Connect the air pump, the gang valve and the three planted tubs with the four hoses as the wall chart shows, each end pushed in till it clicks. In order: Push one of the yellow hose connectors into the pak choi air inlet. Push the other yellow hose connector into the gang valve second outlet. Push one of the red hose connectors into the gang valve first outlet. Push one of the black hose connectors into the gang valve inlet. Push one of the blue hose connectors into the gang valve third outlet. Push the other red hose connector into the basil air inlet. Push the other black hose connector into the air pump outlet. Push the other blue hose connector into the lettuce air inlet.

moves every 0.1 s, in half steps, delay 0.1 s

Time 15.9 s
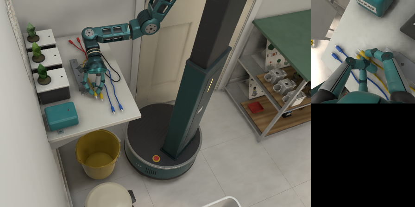C553 R464759455499585447454546575018t500526616i512507650m489506650e516706516

R530482570506504547500
R522480585512508545500
R514480597518512543500
R505480602521514539500
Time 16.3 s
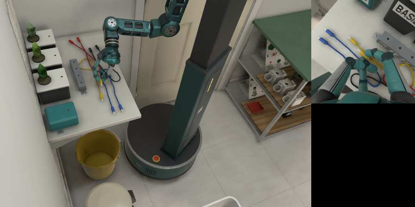C553 R469755472468582453445523580018t500527616i512507650m489506650e540713523

R495482604524514536500
R487484605527516533500
R478484604530514530500
R468484601533512526500
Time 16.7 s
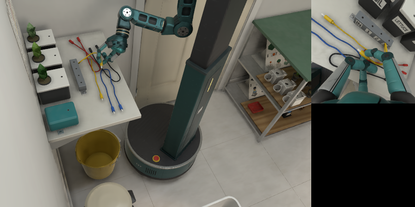C553 R467751496442577472451494587018t500527616i512507650m489506650e556713525

R460484600535508526500
R449484595539502526500
R440482588543496525500
R430480576546490522500
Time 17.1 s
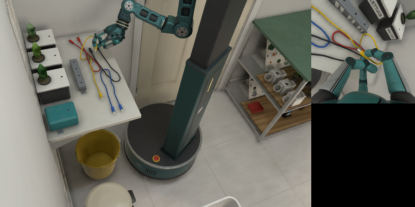C553 R457747517427568494458462582018t500526616i512507650m489506650e557713524

R421480565547484517500
R412480545548478515500
R408478527547472513500
R403476508546468509500
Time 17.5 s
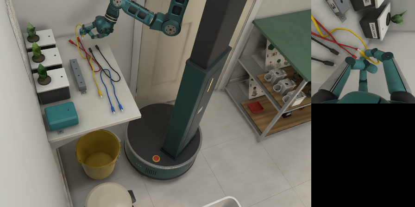C553 R439742530418557504455431557018t500527616i512507650m489506650e544713526

R399476492544466505500
R399476479541466502500
R402476471538466499500
R417478470531472497500
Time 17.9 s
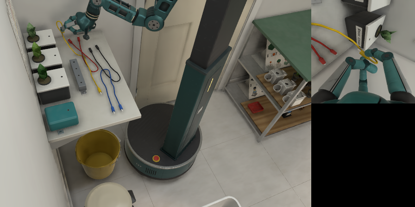C553 R417737527415553500448417519018t500526616i512507650m489506650e523709527

R435484473524478496500
R460492483514486497500
R480498492506492500500
R493500498
